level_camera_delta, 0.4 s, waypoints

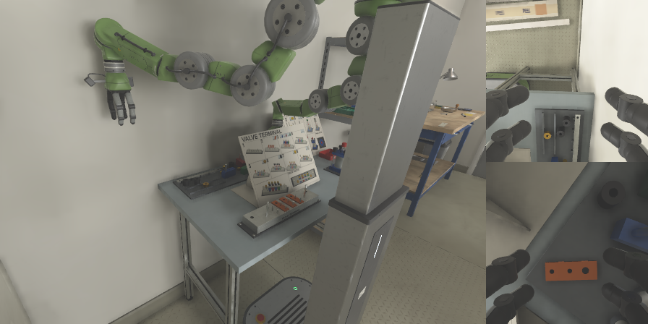R 189 471 1210, -6 96 -26, -98 0 22, 65, tips 18 -41 146, 18 41 146, -18 41 146, -18 -40 146. L -407 207 816, 0 100 0, -64 0 77, 68, tips 19 42 147, 18 -42 146, -18 -42 147, -18 41 146. Base. Camera 551, 2 40 92, 100 -4 0

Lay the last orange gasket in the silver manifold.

R494553500507499499501t500500500i500500500m500500500r500500500 L500500500500500500499t500500500i500500500m500501500r500500500
